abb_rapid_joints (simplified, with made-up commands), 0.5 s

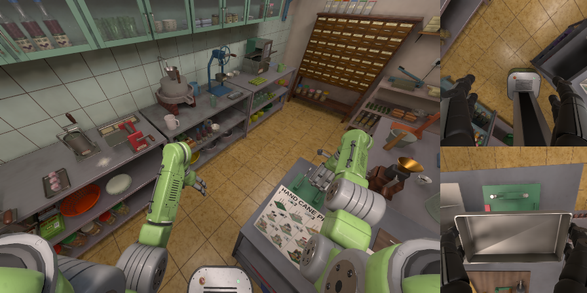R joints 36 27 62 4 38 -114 48, 527 -526 191, 0 0 -100, 69 -73 0, 126, tips 18 -89 136, 18 90 136, -18 90 136, -18 -90 136. L joints -8 -36 93 57 119 149 -143, 433 147 215, 0 0 -100, 0 -100 0, 126, tips 18 74 147, 18 -74 147, -18 -74 147, -18 74 147. Torso joints 812. Base. Camera 113 -2 840, 69 1 -72, 1 -100 0
T_ROB_R: MoveAbsJ [36.2,27.1,62.0,4.4,37.7,-114.2,48.0], v10, fine, tool0;
T_ROB_R: g_MoveTo 126.1;
T_ROB_R: Set_thumb [18.4,-88.9,136.0];
T_ROB_R: Set_index [18.4,90.0,136.2];
T_ROB_R: Set_middle [-18.4,89.9,136.1];
T_ROB_R: Set_ring [-18.4,-90.3,135.9];
T_ROB_L: MoveAbsJ [-7.8,-36.3,92.7,56.8,119.1,148.9,-143.1], v10, fine, tool0;
T_ROB_L: g_MoveTo 126.1;
T_ROB_L: Set_thumb [18.4,74.0,146.6];
T_ROB_L: Set_index [18.4,-74.1,146.5];
T_ROB_L: Set_middle [-18.4,-74.1,146.5];
T_ROB_L: Set_ring [-18.4,74.1,146.5];
Set_torso [812.2];
Set_base [0.0,0.0,0.0];

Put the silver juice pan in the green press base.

T_ROB_R: MoveAbsJ [36.2,27.1,62.1,4.4,37.7,-114.3,48.1], v10, fine, tool0;
T_ROB_R: Set_thumb [18.4,-75.2,142.6];
T_ROB_R: Set_index [18.4,70.6,145.3];
T_ROB_R: Set_middle [-18.4,69.8,145.3];
T_ROB_R: Set_ring [-18.4,-69.2,145.3];
Set_base [0.1,0.0,0.0];
